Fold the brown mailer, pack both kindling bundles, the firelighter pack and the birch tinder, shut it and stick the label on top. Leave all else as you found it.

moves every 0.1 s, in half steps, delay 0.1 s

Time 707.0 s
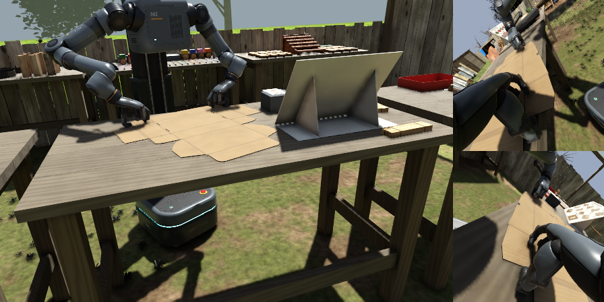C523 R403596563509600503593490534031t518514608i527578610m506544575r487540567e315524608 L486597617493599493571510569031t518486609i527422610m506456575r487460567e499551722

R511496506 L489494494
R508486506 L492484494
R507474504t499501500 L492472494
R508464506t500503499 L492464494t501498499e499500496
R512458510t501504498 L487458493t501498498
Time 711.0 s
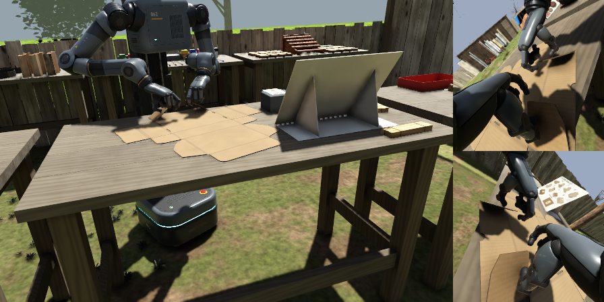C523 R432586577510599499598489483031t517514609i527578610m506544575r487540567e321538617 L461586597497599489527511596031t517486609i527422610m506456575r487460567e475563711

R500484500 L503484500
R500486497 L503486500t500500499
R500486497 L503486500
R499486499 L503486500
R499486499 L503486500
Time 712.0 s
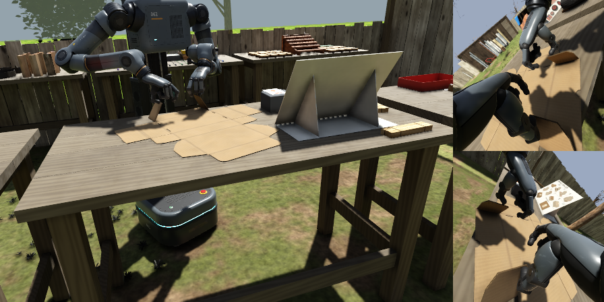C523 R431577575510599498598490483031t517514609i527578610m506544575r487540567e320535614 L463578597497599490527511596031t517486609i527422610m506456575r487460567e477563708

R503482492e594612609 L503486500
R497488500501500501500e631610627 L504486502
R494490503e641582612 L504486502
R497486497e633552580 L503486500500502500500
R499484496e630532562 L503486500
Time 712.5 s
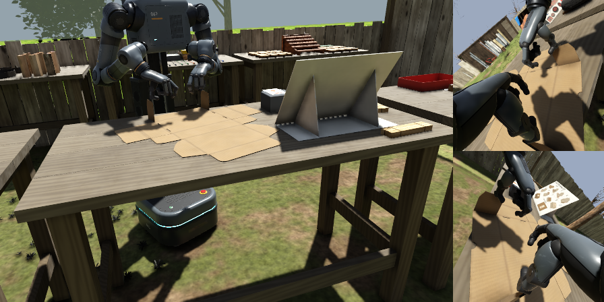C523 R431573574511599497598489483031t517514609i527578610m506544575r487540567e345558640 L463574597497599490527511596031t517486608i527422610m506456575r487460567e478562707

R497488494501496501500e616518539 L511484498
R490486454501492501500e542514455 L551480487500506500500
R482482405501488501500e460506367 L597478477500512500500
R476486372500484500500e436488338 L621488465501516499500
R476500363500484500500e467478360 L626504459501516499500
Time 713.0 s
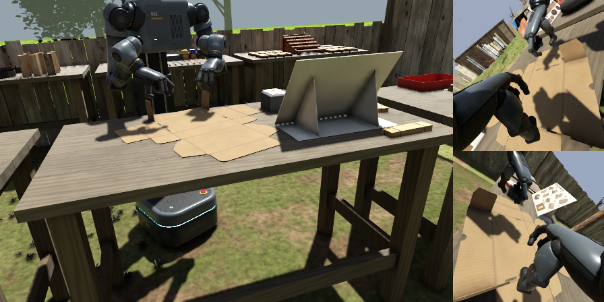C523 R428569561510599499599490490031t517514609i527578610m506544575r487540567e362563634 L478569594497599490534511594031t517486608i527422610m506456575r487460567e485560703

R487520369500486500500 L620520456500516500500
R502536380499486499500 L613534451499516501500
R515552384499486499500 L604552441499514501500
R522566389500486500500 L591564431500514500500
R526570399499486501500 L578566432501514499500
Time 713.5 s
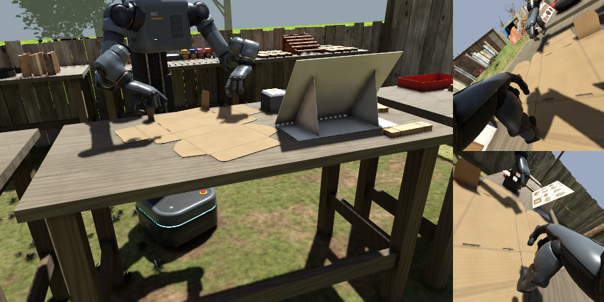C523 R427577527511599501599489504031t517514609i527578610m506544575r487540567e362556602 L508578580494599491547511588031t517486608i527422610m506456575r487460567e500551689

R524564414497488500500 L567560440499512499500
R519556447497492500500 L542554460
R512550478 L520550481499502499500
R507546496 L503546492500502497500
R506540503 L496538496
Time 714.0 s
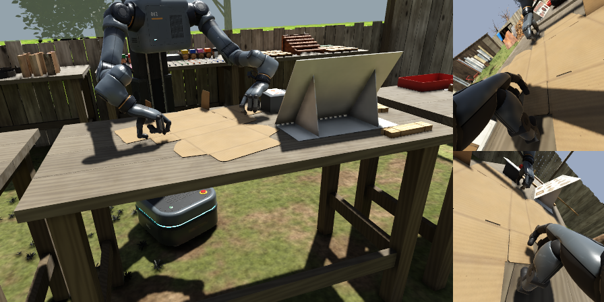C523 R432592510511599502599489512031t517514609i527578610m506544575r487540567e372548586 L521593568494599491554511584031t517486608i527422610m506456575r487460567e504541672

R503526503 L494524497
hold
hold
hold
R510508507 L497504497t501500501
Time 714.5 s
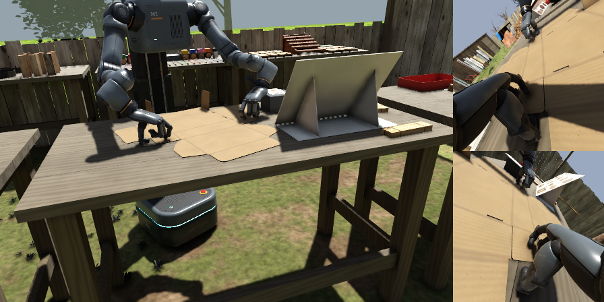C523 R432596510510599501599490512030t517514608i527578610m506544575r487540567e373548586 L521597568495599491554510584031t517486608i527422610m506456575r487460567e503541670

R519506512501498499500 L495504494
R521504513 L490504493
R517504512 L489504491
R511496509 L490496493
R508486506 L492484494
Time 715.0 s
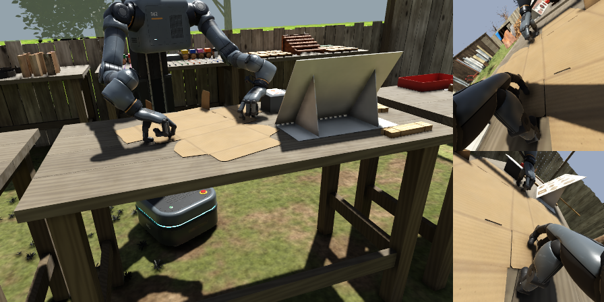C523 R436595512510599501599490512031t517513609i527578610m506544575r487540567e374549587 L519597567495600492554510584031t517486609i527422610m506456575r487460567e502541669

R508474506 L490472495
R507466507 L489464494
R512460510 L485458492
R518458513t502502499e507504504 L481456488t502498499
R524460516t502503499 L475458485
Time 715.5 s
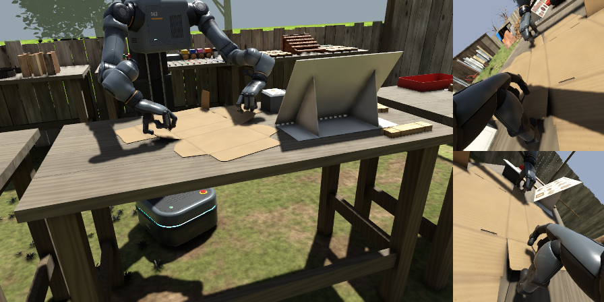C523 R437587513510599501599490513033t516512610i527578610m506544575r487540567e373549587 L517589565495600491554510584033t516488610i527422610m506456575r487460567e503541670

R524464516t503503499 L475462485499500501500t502497498
R510470507500500494500 L490468495494500505500
R489480494502500487500t502502499 L510480507490500507500t502497499
R462512480503500486500 L536512524488498508500t501499500
R451546474503500486500 L546544531487500510500t500501501
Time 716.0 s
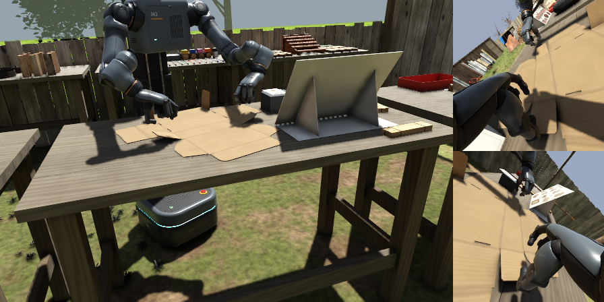C523 R438579514516599502598484513030t518515608i527578610m506544575r487540567e373549587 L516581565492599486554516583029t518485608i527422610m506456575r487460567e504541671

R462566478502502484500t499499500 L537564525486500508500t499501501
R483566488502502484500 L518566510486500508500t499501500
R508542506502500490500 L492542494
R528514518 L471514484
R533490524 L462490478500500500500
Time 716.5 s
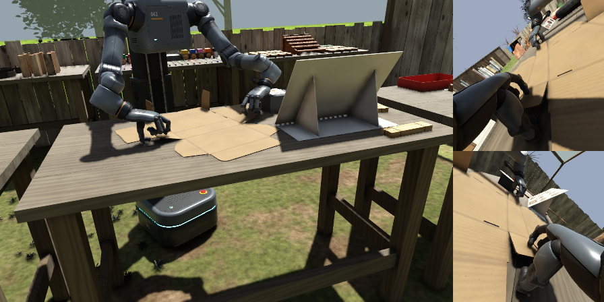C523 R434593511528596504595472512030t518514608i527578610m506544575r487540567e372549587 L521595567485596477552527581030t517486609i527422610m506456575r487460567e503544674

R532476522499500501500 L467478482
R529466519498500504500 L472464482503500497500
R526460516498500510500 L474460484509500495500
R531458518500500511500 L470458479510500493500
R536462521500500511500 L464460476509498495500
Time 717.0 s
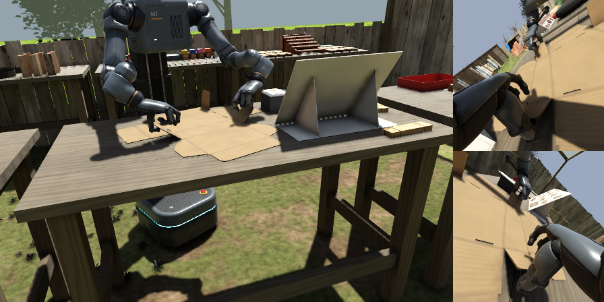C523 R442585516523597503597477512031t518514608i527578610m506544575r487540567e374551590 L512587562488597481553523582031t517486609i527422610m506456575r487460567e501544672

R542470527500506511500 L460466472509494495500
R544476527497510511500t499500501e522510515 L458478470510490493500
R547486527498512513500 L454488469510488493500e498488480
R550498527500512511500 L454498469510486496500e505482482
R546512525500514506500 L461512471506486497500e503486483
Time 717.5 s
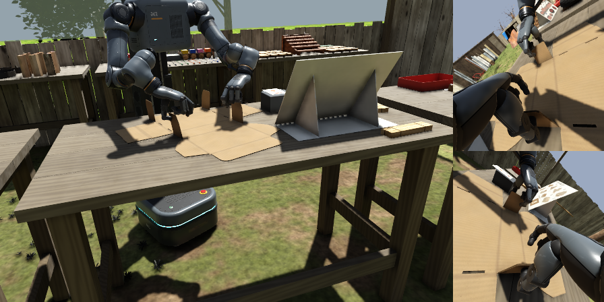C523 R454579523512599501599488505031t517514609i527578610m506544575r487540567e379553593 L501581555495599489547512587031t517486609i527422610m506456575r487460567e499542667

R540522522499514501500t501500500 L463522472501488499500e499492487
R532532517500512500500t501500499 L471532478500488500500e499496493
R524544511501512499500 L479538484499486501500e499500496
R513554505503514500500t502502499 L488544487499486501500t500500501e499500499
R507548502500514500500t500501500 L493542490500488500500e493504498
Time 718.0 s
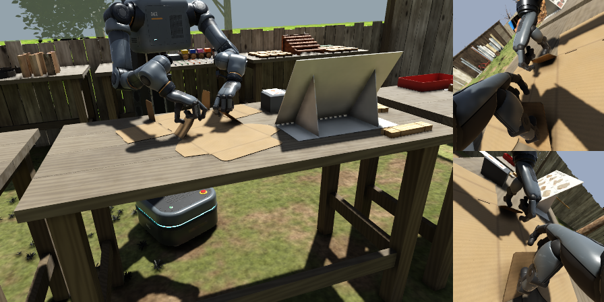C523 R463586528511599499599489493031t517514609i527578610m506544575r487540567e383556598 L493588549496599490536511593031t517486608i527422610m506456575r487460567e500539663

R504536502500514500500 L497536494500488500500
R501526499499512499500 L500528500500488500500
R500516500 L501516501499492499500
R499502499500502500500t500499500 L501504501t501501500
R497470497t500499501 L503472500e520492506
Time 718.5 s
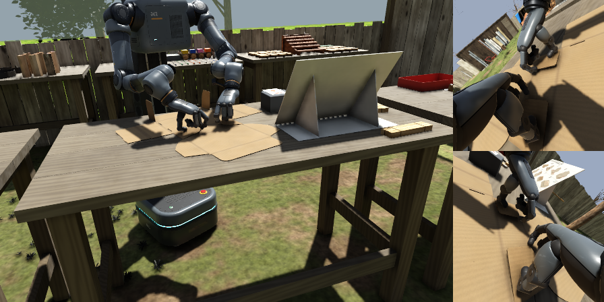C523 R464593528511599498598489483030t517515608i527579610m506544575r487540567e384558602 L493595548498599490527510596030t517485608i527422610m506456575r487460567e497541663

R496430496 L506432503e532484511
R489394500 L504394513
R473382506500496500500 L506384530500504500500
R434414518500488500500 L514414567500512500500t499500500
R399452527500480500500 L518452604501520501500
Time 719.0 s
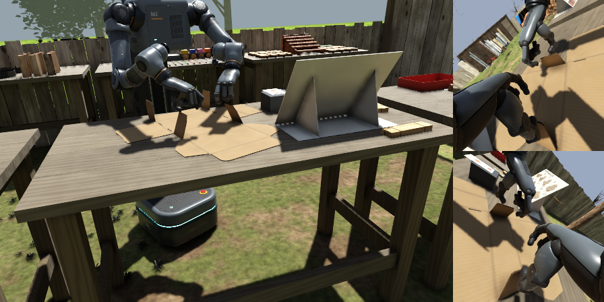C523 R459571529511599498598489485031t517514609i527579610m506544575r487540567e382556599 L494573552498599489529511595031t518487609i527422610m506456575r487460567e505538667

R379484532501476501500 L522484625501524501500
R373500532501476501500e431508529 L526500630501526501500
R372518516501474499500e437502526 L539520623501526501500
R377536498501472499500e440494512 L555538611501526501500
R383556475501474501500e449486496 L571556593501526501500
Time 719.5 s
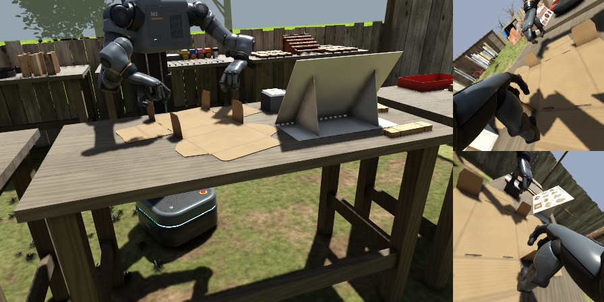C523 R426570535511599500599489507031t517514609i527579610m506544575r487540567e365558604 L503572585495599490549511586031t517487609i527422610m506456575r487460567e515539694

R395568459501476501500e461482482 L580566576501526501500
R405568455501478501500 L581568566501522501500
R419560461501482501500 L570562557501520501500
R444554476500488500500 L547556541501514499500
R471550489500492500500 L523550522501506499500
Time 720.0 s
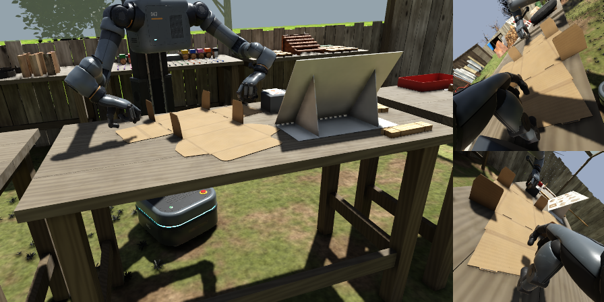C523 R401587525510599503596489527031t517514609i527579610m506544575r487540567e354553600 L522588604493599492566511574031t517487609i527422610m506456575r487460567e518537708

R492546497 L505546506
R503538500 L499540499500502500500
R503524503 L497524497
hold
Lt500500501
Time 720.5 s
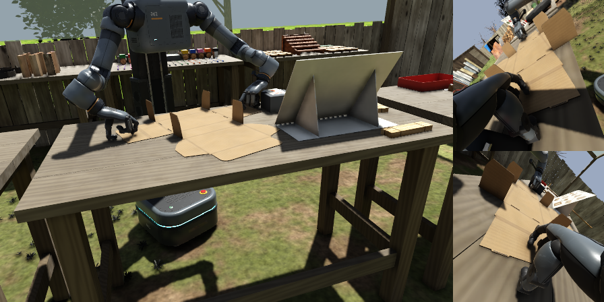C523 R399596525510599503595489530030t516514609i527579610m506544575r487540567e354552599 L524597605493599492568511573031t517486608i527422610m506456575r487460567e516539706

hold
R504504502t501499500
R513504505500500500500 L492506500500498500500
R520506509 L484504498
R521504511t501500501 L482504495
R518502510 L485502492
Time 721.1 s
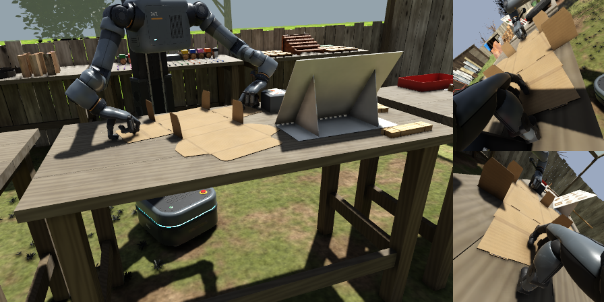C523 R401596526510599502595490530031t517514608i527579610m506544575r487540567e355553599 L522597605494600492567510573031t517486608i527422610m506456575r487460567e516539707

R511496506 L489496494
R507486504 L490486495t501500501
R508474506 L490474495
R511464506 L490464495
R515460510 L485458492t501497499
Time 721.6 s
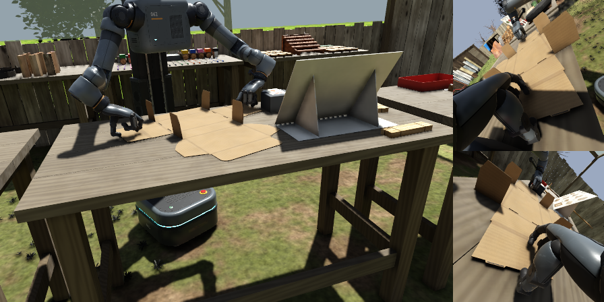C523 R403593527510600503595490530033t517512610i527579610m506544575r487540567e355554600 L520594604494600493567510573033t517488610i527422610m506456575r487460567e516539707

R521458513t501503498 L478456488
R526458516t502504498 L472458482t502496498
R532462519t502505498e487496498 L468460481t502495497
R538468522t502505498e487496501 L462466478t502494497
R533478521 L465476478
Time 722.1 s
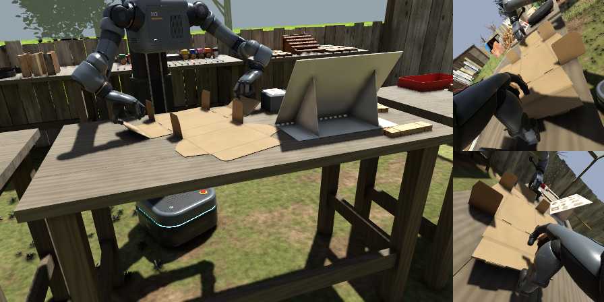C523 R407582530509600502595491530033t517511610i527579610m506544575r487540567e353553600 L516583602494600492567510573033t517489610i527422610m506456575r487460567e518537707

R510492505t501504498 L490490493
R486504488t501503499 L515504510
R470508479501500499500 L532508522
R465506478t500501500 L536506524
R469496482e482484487 L529498519
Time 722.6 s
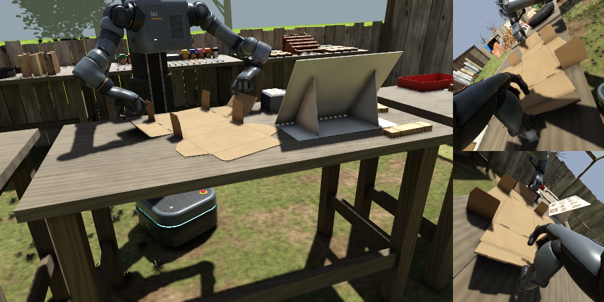C523 R407580529510599503595490530029t518516608i527579610m506544575r487540567e352552599 L516581602493599492567510573029t518484608i527422610m506456575r487460567e519536707

R481482488t499497503i500502502e471478486 L519484515t500501501
R503466503t499491510i500507509e478484491 L497466508t499502501
R528454521499498501500t499487514i501512514e496496498 L472452505500502500500
R557462543498496504500t500484512i501512511e511508506 L440458512500504500500
R582478560498494507500t500482506i501513506 L414470523500504500500t500501500
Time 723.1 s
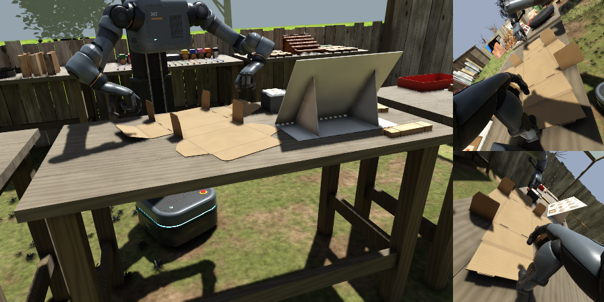C523 R405574529510599503595490531041t517508617i527587620m506544575r487540567e347548597 L518574605493599492567511573030t518485609i527422610m506456575r487460567e520534711

R593488569498494507500t500484500i501511501 L400480528501506501500t500501500
R594490568497494506500i501509499 L397480528501506501500
R591490565497494506500 L400482525500506500500
R586490562497494506500i500503499 L404484524500506500500
R573492555498496504500 L420486520
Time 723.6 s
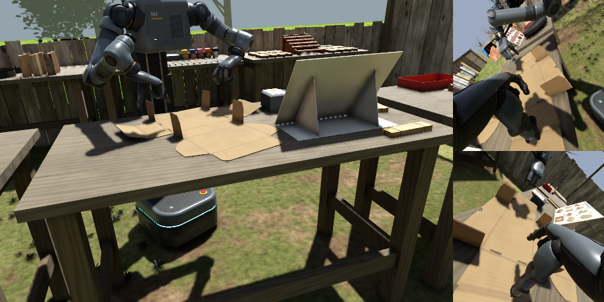C523 R429569546503600501593497536070t517487622i529604624m506544575r487540567e353552598 L492568612493599493571510570031t517486609i527422610m506456575r487460567e518535718

R557496543500496503500 L439488517499504501500
R529496522e520508501 L467494509
R508498506
L499500499
hold
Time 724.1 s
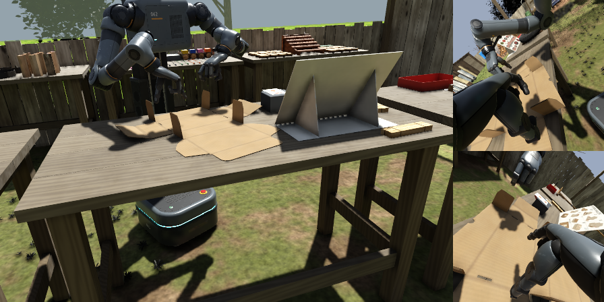C523 R441568555500600500592500538071t517487622i529606624m506544575r487540567e359554598 L479566616493599492573511568031t517486609i527422610m506456575r487460567e516537719

hold
hold
hold
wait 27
Lt500502504i500496505m500500505r500501501
Lt500509511i501487512m500495523r501502515
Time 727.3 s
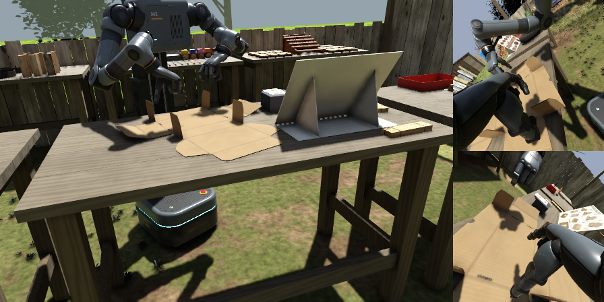C523 R441568555500600500592500538071t517487622i529606624m506544575r487540567e359554598 L479566615492599492573511567031t517486609i527421610m506456575r487460567e516537719

Lt499519514i502478513m500471543r500490540
Lt500522509i502479507m500449542r497450552
Lt500516502i501490502m500444524r495434537
Li500496499m500470506r495447512
Lt500504499m500483499
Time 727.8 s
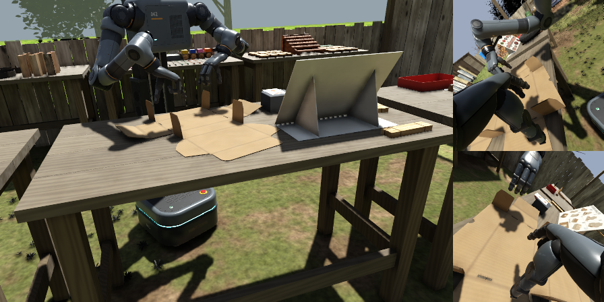C523 R441568555500600500592500538071t517487622i529606624m506544575r487540567e359554598 L479566615492599492573511567094t517510623i529396624m506403626r483408624e516537719

Lr499491498
hold
Lr500498500
R506506503 L491502503499504496500t500496501i499508501m500505500r500504500
R519526512 L467512512491516478500t500491502i499514501m500511500r501510500
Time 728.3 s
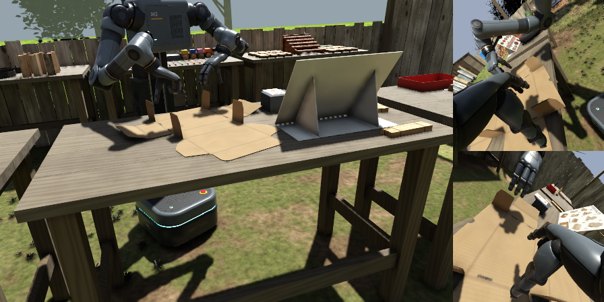C523 R441568555500600500592500538071t517487622i529606624m506544575r487540567e359554598 L479566615493599492573511567096t517513622i529395623m506393624r482393621e516537719

R532546522499500501500 L451518518485524467500t500489501i499515501m500513500r501511500
R542562530 L459522514487520474500t500487500i499513500m500513500r501511500
R546568531499500501500 L477524508492512486500t500488500i499513500m500512500r501511500
R543562528 L490526504497506494500t500487500i499512500m500512500r501511500
R535552522 L496526501t500486500i499512500m500512500r501511500
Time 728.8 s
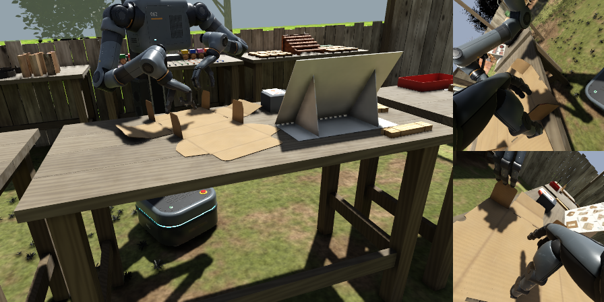C523 R451583561499600500592501539071t517487622i529606624m506544575r487540567e362556601 L470571618511598483584500555064t517495623i527418625m506413624r484411621e515538720

R521542513500500500500 L500524500499500499500t500488500i499512500m500512500r501512500
R510534507 L499524501t500490500i499512500m500512500r501512500
R503530503 L499526501t500491500i500505500m500512500r501512500
R499532501 L500526500t500491500i500504500m500505500r501511500
R500532500 L500526500t500492500m500505500r501506500
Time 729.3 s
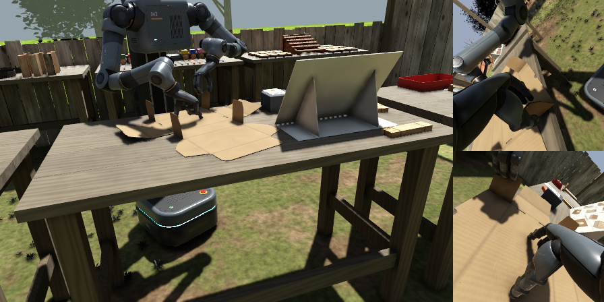C523 R455593564499600500592501539072t517487622i529606623m506544575r487540567e364558603 L470578618512598482584500554030t517478624i525433625m506431624r485429621e513539721

R497538500 L501522499t500499500i500503500m500501500r501507500
R497538500 L504514496t500501500i500501500
Rt501502501 Lt500496500i500505500m500505500r501506500
Ri500499500 Li500505500r501506500
Rt501503501 L503500494t500495500i499505500m500505500r501506500
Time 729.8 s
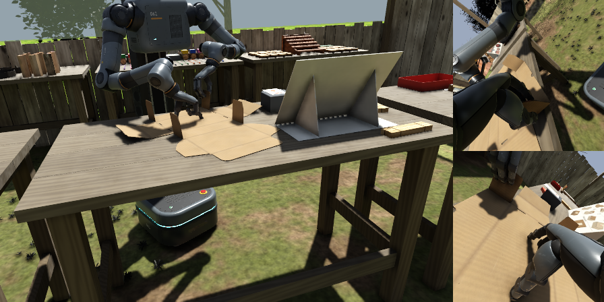C523 R456593564501600499592499539073t517485621i529606624m506544575r487540567e364557604 L470582619512598482584500554020t517473624i525437625m506436625r486439621e512540722

Rt501504501 Lt500495500i499506500m500505500r501506499
Ri500498501 Lt500495500i499505500m500505500r501506499
Lt500495500i499506500m500505500
Rt501505502 Lt500495500i499506500m500505500r500503500
Ri500497501 Lt500495500m500505500
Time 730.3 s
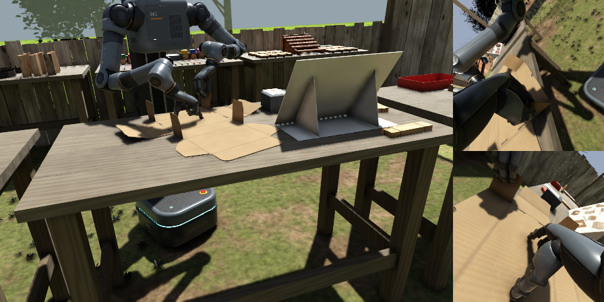C523 R456593564501600499592499539073t517485621i529606623m506544575r487540567e364558604 L470582619512598482584500554004t517465624i524445625m506443625r487448621e512540722

Rt501506502 Lt500499500i500503499m500501500r500502500
Lt501493498i500505498m500500499r500504500
Lt501487495i499508496m500501498
Rt501506502 Lt502484494i499510496m500503498r500502499
Rt501507502 Lr500503498
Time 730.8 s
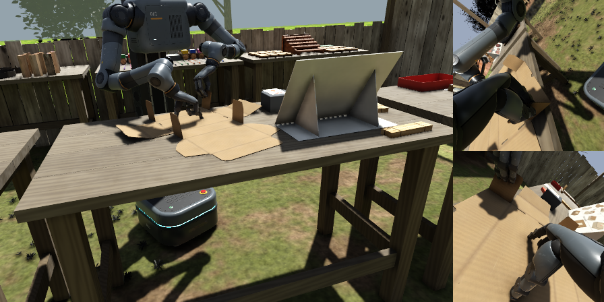C523 R456593564501600499592499539073t517485621i529606623m506544575r487540567e364558604 L470582619512598482584500554000t517463624i524448625m506447623r487450622e512540722

Ri500496501 Lt502484494i499510496m500503499r500504498
Rt501508502 Lr500503499
L504502493
L506504489
Rt501509502i499494502
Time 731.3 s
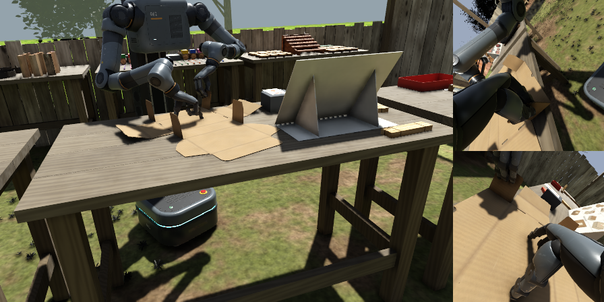C523 R456593564501600499592499539073t517486621i529607623m506544575r487540567e364558604 L470582619512598482584500554000t517463623i524448625m506448623r487450621e512540722

R499538499500500506500t501507502
Rt501506501i499492502
Ri499490503
Ri499489503
Ri499487504
Ri499485504
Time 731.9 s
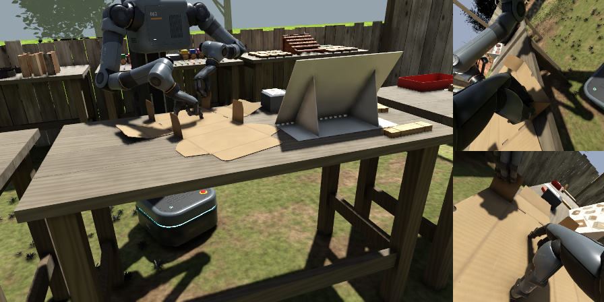C523 R456593564501600499592500539073t517486621i529607623m506544575r487540567e364557603 L470581619512598482584500554000t517463623i524448625m506448623r487449621e512540721

Ri498483504
Ri498483504
R497538500 L507504490
R497536500 L509500486501500501500
L512494478504500502500
L515488469506498503500t502485495r500504498
R496536498 L520486460507498504500
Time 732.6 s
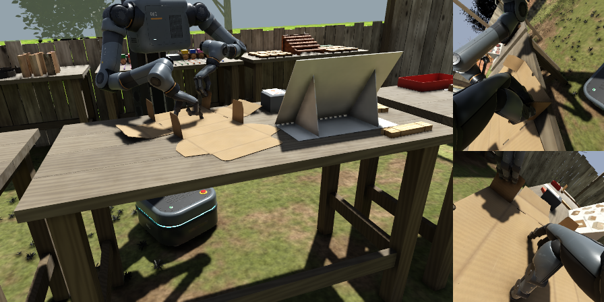C523 R456593564501600499592499539073t517485621i529606623m506544575r487540567e364558603 L470580617510598484584500554000t517463623i524448625m506448623r487449621e513540719

L526488451507500504500
L529492443507500504500
L532498440507500504500
L533506439507500504500
L536514442507500504500t499485495i499508497r500505497
